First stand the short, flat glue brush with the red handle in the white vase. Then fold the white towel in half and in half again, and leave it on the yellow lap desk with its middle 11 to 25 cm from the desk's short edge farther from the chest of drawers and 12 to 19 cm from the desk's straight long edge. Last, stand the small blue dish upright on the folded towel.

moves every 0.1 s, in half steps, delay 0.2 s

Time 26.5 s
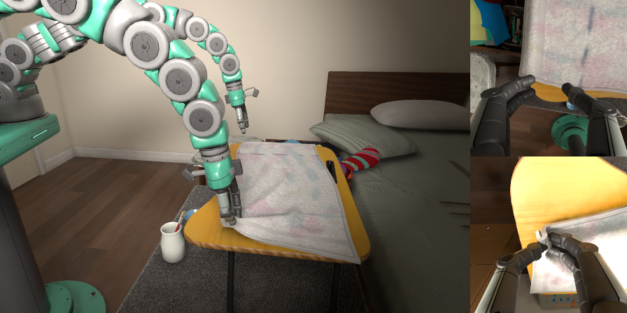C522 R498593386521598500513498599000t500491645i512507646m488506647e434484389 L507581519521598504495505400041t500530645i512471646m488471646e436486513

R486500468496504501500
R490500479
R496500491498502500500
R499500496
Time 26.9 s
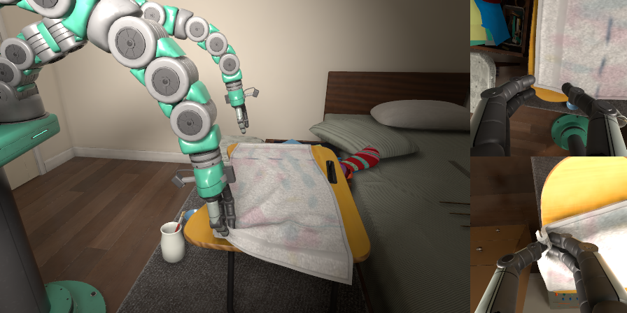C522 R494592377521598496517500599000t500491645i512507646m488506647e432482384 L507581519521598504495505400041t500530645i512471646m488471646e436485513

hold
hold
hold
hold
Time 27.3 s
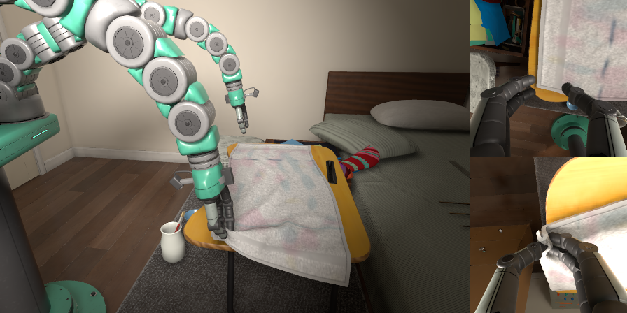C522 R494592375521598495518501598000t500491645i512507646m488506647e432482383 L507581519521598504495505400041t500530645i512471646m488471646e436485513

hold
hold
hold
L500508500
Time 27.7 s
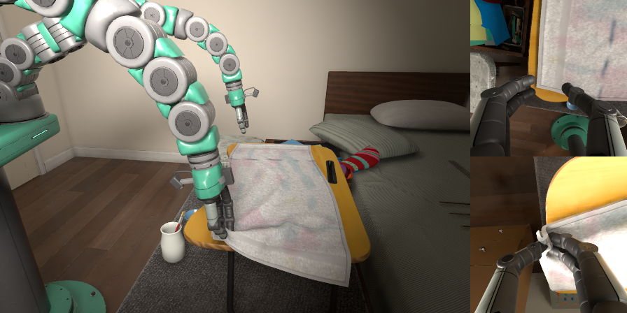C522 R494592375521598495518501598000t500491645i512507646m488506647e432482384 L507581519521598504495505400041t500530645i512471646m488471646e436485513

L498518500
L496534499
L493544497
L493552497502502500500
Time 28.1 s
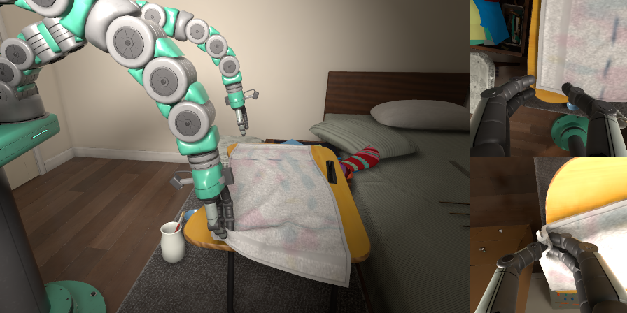C522 R494592375521598495518501598000t500491645i512507646m488506647e432482384 L507583519521598504495505400041t500530645i512471646m488471646e436486513

L493552497
L496544499
L496534499
L496520499
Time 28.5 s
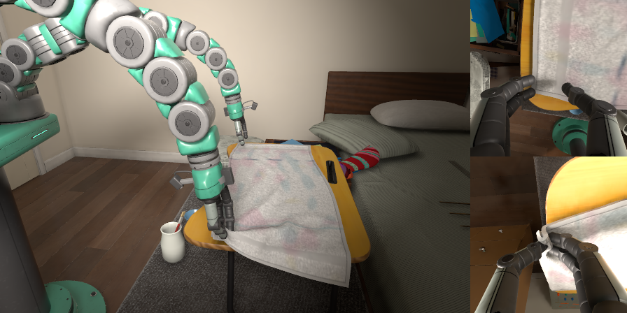C522 R494592375521598495518501598000t500491645i512507646m488506647e432482384 L506594519521598504494506400041t500530645i512471646m488471646e437492513

L498510500
Lt500501500
hold
hold
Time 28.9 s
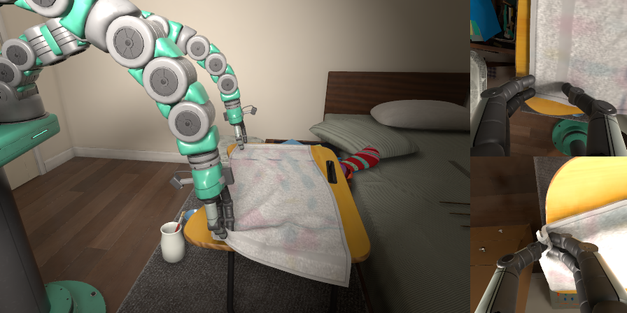C522 R494592375521598495518501598000t500491645i512507646m488506647e432482384 L506597519521598504494506400041t500529645i512471646m488471646e438495513

hold
L500506500
Lm500499500
Lt500502501
Lt500496500i500505500m500504500
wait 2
Lt500496500i500505500m500504500
Lt500496500i500505500m500504500
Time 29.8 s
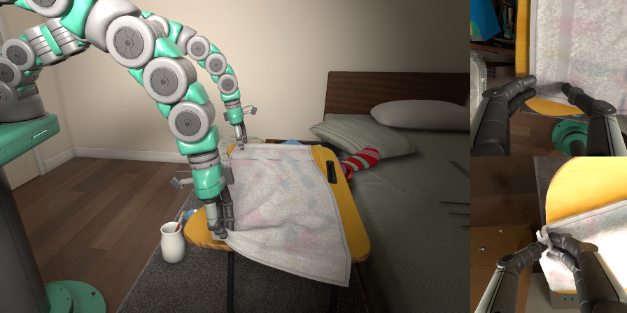C522 R494592375521598495518501598000t500491645i512507646m488506647e432482384 L506597519522598504494505400037t500528645i512474646m488473646e438495513

Lt500496500
Lt500496500i500505500m500504500
Lt500496500i500505500
Lt500496500m500504500
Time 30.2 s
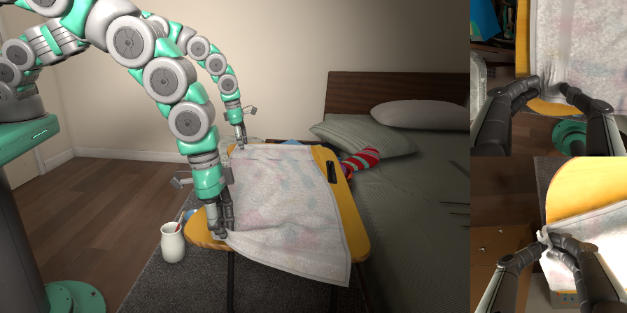C522 R494592375521598495518501598000t500491645i512507646m488506647e432482384 L506597519522598504494505400029t500525645i512480646m488477646e438495513

Lt500496500i500505500m500503501
Lt500496500i500505500m500503501
Lt500496500m500504500
Lt500495500i500505500m500504500
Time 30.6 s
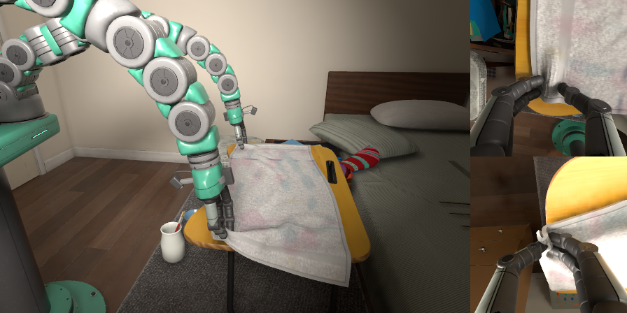C522 R494592375521598495518501598000t500491645i512507646m488506647e432482384 L506597519522598504494505400022t500522645i512484646m488481646e438495513

Lt500495500i500505500m500504500
Lt500495500i500505500m500504500
Lt500499500i500505500m500504501
Li500505500m500504501
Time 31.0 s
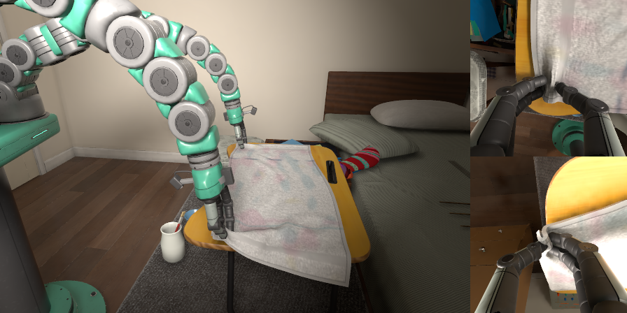C522 R494592375521598495518501598000t500491645i512507646m488506647e432482384 L506597519521598504494505400015t500519646i512490647m488485646e438495513

Li500505500m500504501
Li500505500m500505500
L498506500i500505499m500505500
Li500504499m500505500
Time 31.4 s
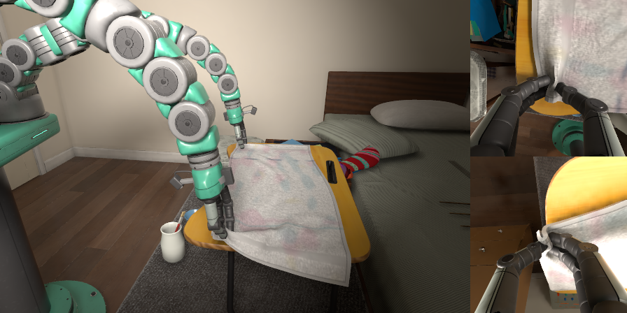C522 R494592375521598495518501598000t500491645i512507646m488506647e432482384 L506597519521598504494506400010t500519646i512495647m488489646e438495513

Lm500504500
Lm500504501
Lm500504501
Lm500504501
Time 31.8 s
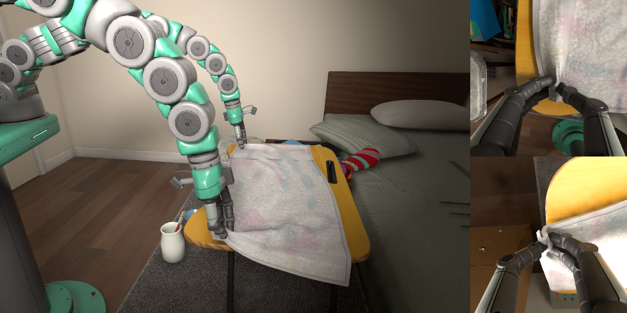C522 R494592375521598495518501598000t500491645i512507646m488506647e432482384 L506597519521598504494506400006t500520646i512498647m488495646e438495513

Lt500488496i500508496m500506497
Lt500477490i500516491m500513492
L498506500t500469484i500522487m500518488
hold
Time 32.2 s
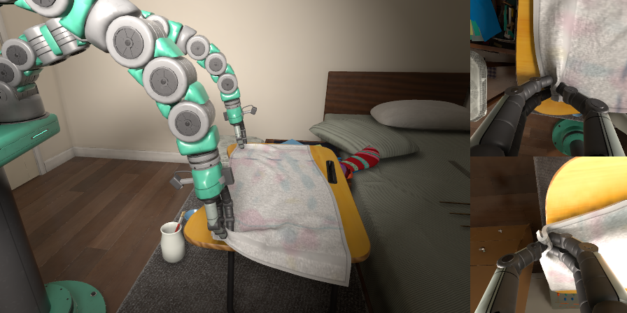C522 R494592375521598495518501598000t500491645i512507646m488506647e432482384 L506597519521598504494506400004t500520646i512498647m488499646e438495513

Lt500473486
hold
hold
hold
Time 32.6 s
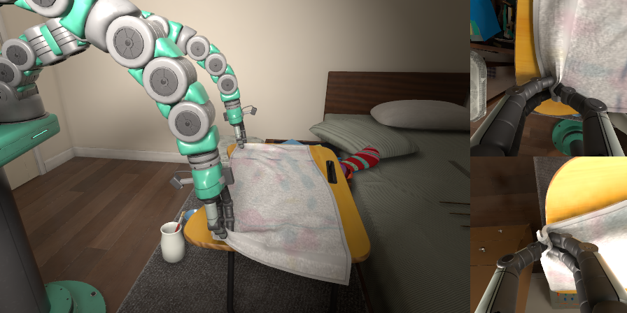C522 R494592375521598495518501598000t500491645i512507646m488506647e432482384 L506597519521598504494506400000t500516645i512500646m488500645e438495513

hold
hold
hold
R500496500 L500498502
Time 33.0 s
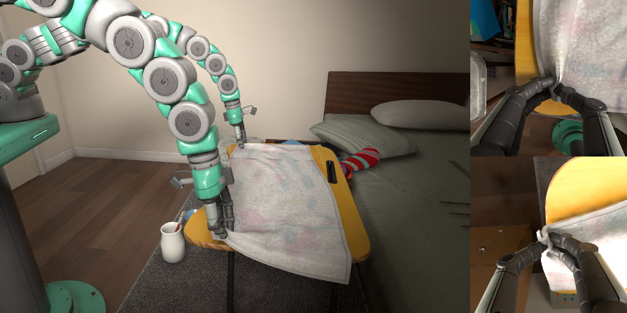C522 R494592375521598495518501598000t500491645i512507646m488506647e432482384 L506597519521598504494506400000t500516645i512500646m488500645e438495513

R498488500 L500492502
R494476499 L498478502
R490464500500500498500 L496460503500498500500
R478448502501500492500 L494440503498496498500
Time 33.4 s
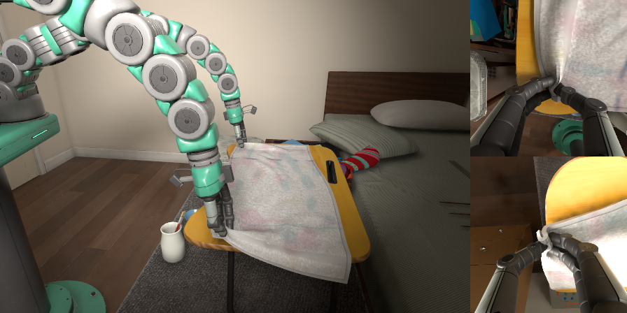C522 R494590376521598495518501598000t500491645i512507646m488506647e432481384 L506596519521598504494506400000t500516645i512500646m488500645e438494513

R464434504500500488500 L492424503495496495500
R448420507498500486500 L489408506495496493500
R441416509497500484500 L487396506494496491500
R436410507497500482500 L483392507496496491500
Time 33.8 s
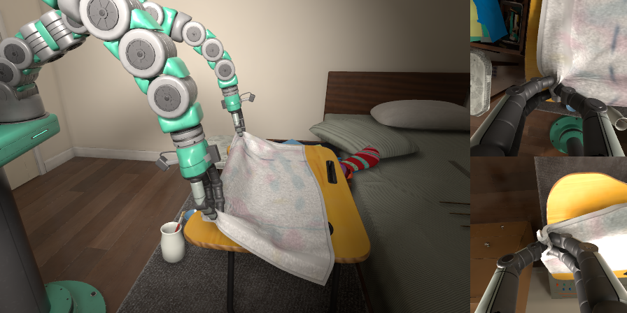C522 R488579376527596495518500598000t500491645i512507646m488506647e424471383 L504583519524597502496503400000t500516645i512500646m488500645e434485513

R443404508496500480500 L479390506496496489500
R452398507496500480500 L475392509498496488500
R458398505496500480500 L473388509498498486500
R463396507496500480500 L469392508499500486500m500517490
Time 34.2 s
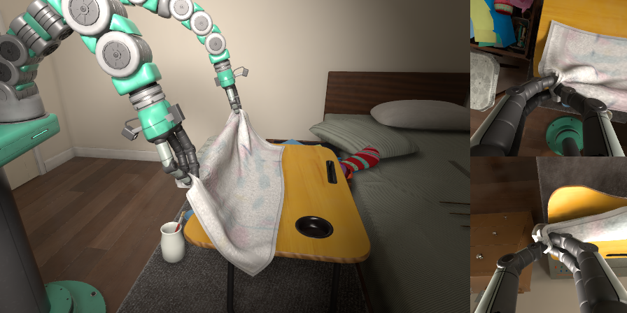C522 R476560378540591493518500598000t500492645i512507646m488506647e406453386 L500561520531595500499500400000t500516645i512500646m488500645e424468515

R467394506496500480500 L471390507499500486500
R470406505497500482500 L473402507500500488500
R476418504497500484500 L475418507500500490500
R484438503498500488500 L483438505501500494500
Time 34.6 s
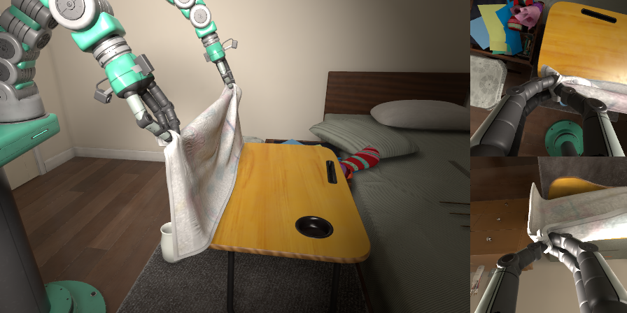C522 R468538379553584490518500598000t500492645i512507646m488506647e387439390 L494538521541591499500499400000t500516645i512500646m488500645e410450516

R490460502499500492500 L491458504501500496500
R494482501 L494480503
R498492500
hold
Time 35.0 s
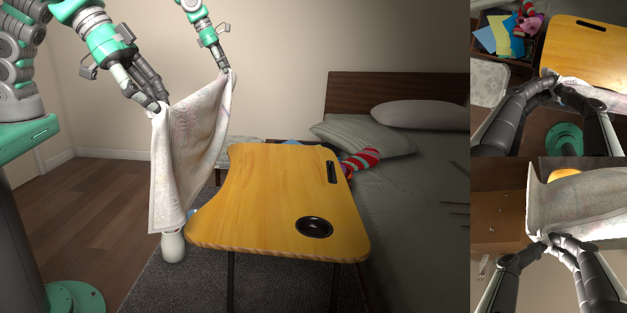C522 R465527380559580489518500598000t500492645i512507646m488506647e376432392 L491528522545589499500500400000t500516645i512500646m488500645e402442517

hold
hold
hold
hold
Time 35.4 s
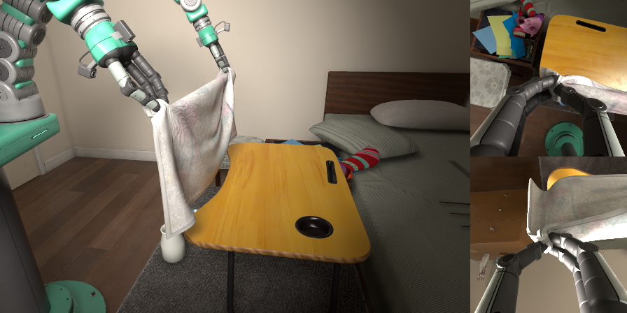C522 R465527380559580489518500598000t500492645i512507646m488506647e375431392 L491527522545589499500500400000t500516645i512500646m488500645e401441517

hold
hold
hold
hold
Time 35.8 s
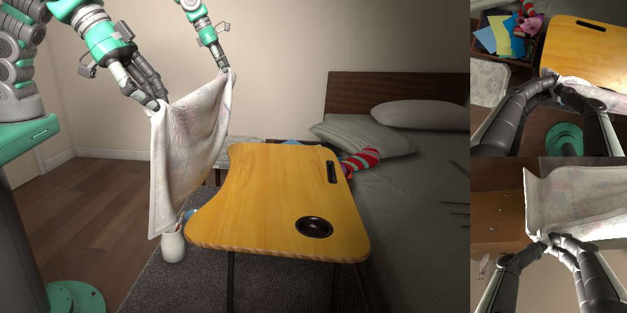C522 R465527380559580489518500598000t500492645i512507646m488506647e375431392 L491527522545589499500500400000t500516645i512500646m488500645e401441517

hold
hold
hold
hold
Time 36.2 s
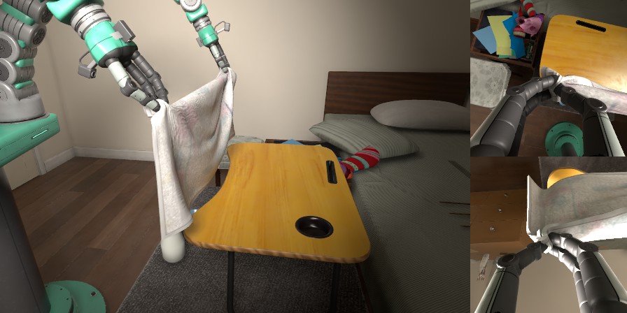C522 R465527380559580489518500598000t500492645i512507646m488506647e375431392 L491527522545589499500500400000t500516645i512500646m488500645e401441517

hold
hold
hold
hold
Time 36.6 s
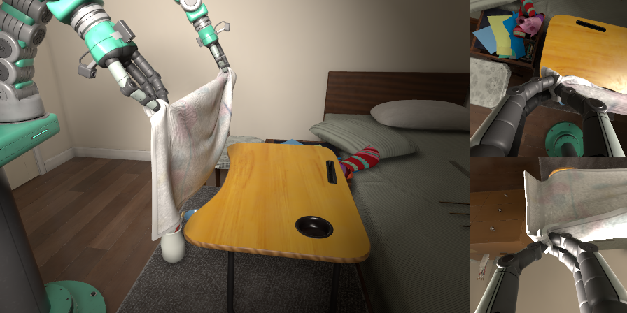C522 R465527380559580489518500598000t500492645i512507646m488506647e375431392 L491527522545589499500500400000t500516645i512500646m488500645e401441517

hold
R504510499 L504510501
R510526498500500498500 L510524500
R520546496 L520542498502500498500
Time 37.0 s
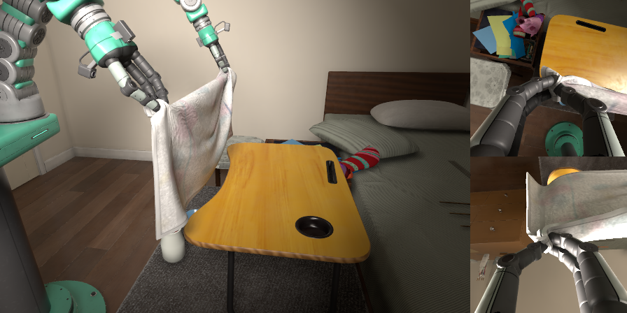C522 R465527380559580489518500598000t500492645i512507646m488506647e375431392 L491528522545589499500500400000t500516645i512500646m488500645e401441517

R530558495499500496500 L531556494501500496500
R547560492499500494500 L551560491501500494500
R565554488498500490500 L567554490501500492500
R576548484498500488500 L579546488501500492500
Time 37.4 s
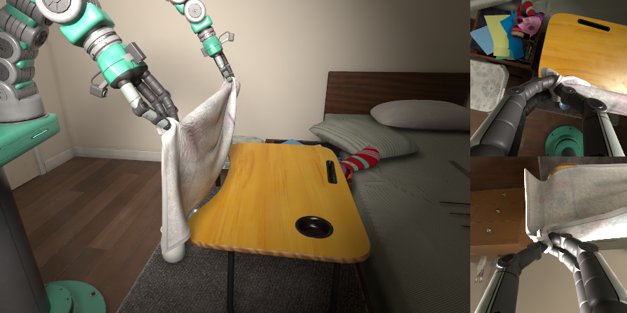C522 R470537379560579489518500598000t500492645i512507646m488506647e381436392 L496537521546589500500500400000t500516645i512500646m488500645e406446516

R582546483498500488500 L583546485500498490500
R582544483498500488500 L583544485500498490500
R581548485498500490500 L581544487500500490500
R577550486499500492500 L573546489500500490500
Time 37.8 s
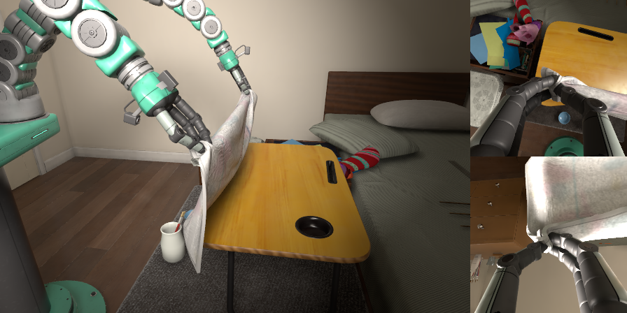C522 R486547376565575488518500598000t500492645i512507646m488506647e396447391 L512547518550586500500500400000t500516645i512500646m488500645e418459514

R573556487 L567550490500500490500
R569554486499500496500 L561548491501500492500
R565560486 L559550491501500492500
R567556488 L559548489501500492500
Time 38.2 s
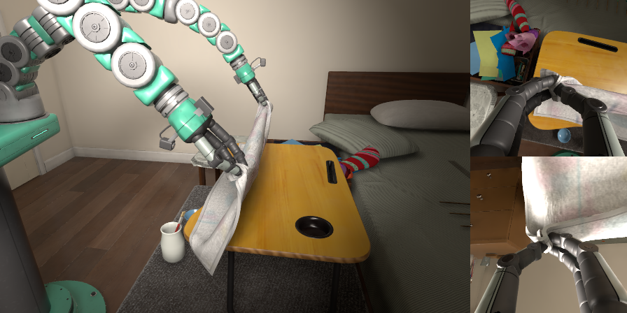C522 R502558373568573488518500598000t500492645i512507645m488506647e410459390 L527558515554584500500500400000t500516645i512500646m488500645e429473512

R565560488 L559552489501500492500
R565554486 L557546492501500492500
R557552488 L552546493499500494500
R547538490 L539532493499500494500
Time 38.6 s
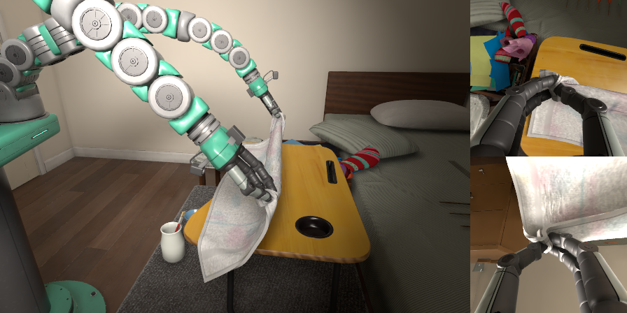C522 R516570371568572488518500598000t500492645i512507645m488506647e423473387 L539568513558582500500500400000t500516645i512500646m488500645e438488511

R530526495 L528522495
R515510495 L514508498501500496500
L506502501
R502500498
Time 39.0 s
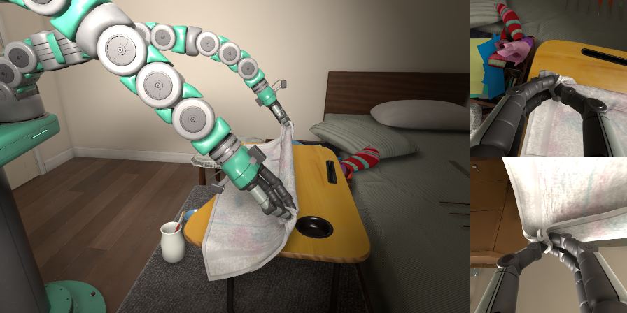C522 R524577369568572488518500598000t500492645i512507645m488506647e430483385 L546575512559580500500500400000t500516645i512500646m488500645e443501510

hold
hold
hold
hold
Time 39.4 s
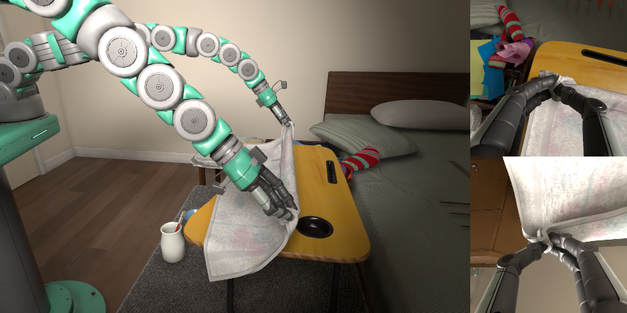C522 R524577369569572488518500598000t500492645i512507645m488506647e431484385 L546575512560580500500500400000t500516645i512500646m488500645e443502510

hold
hold
hold
hold
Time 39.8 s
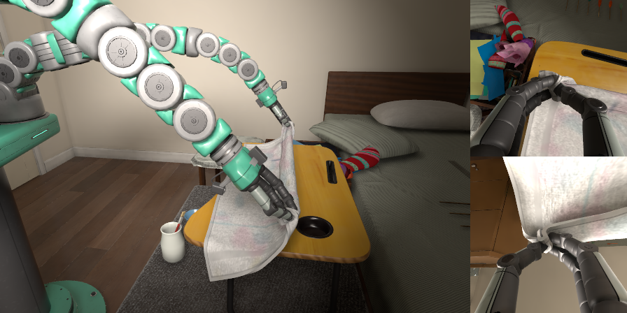C522 R524577369569572488518500598000t500492645i512507645m488506647e431484385 L546575512560580500500500400000t500516645i512500646m488500645e443502510

R502500500
hold
hold
hold
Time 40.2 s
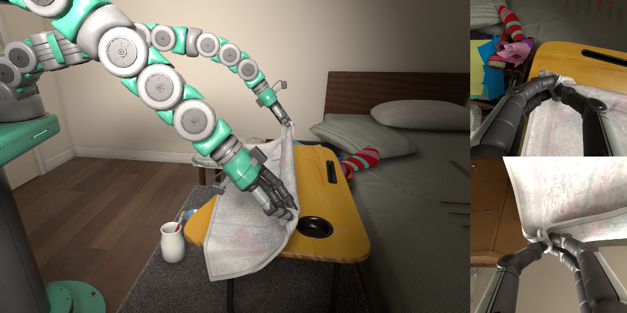C522 R524577369569572488518500598000t500492645i512507645m488506647e431484385 L546575512560580500500500400000t500516645i512500646m488500645e443502510

hold
hold
hold
R500500498 L500500502
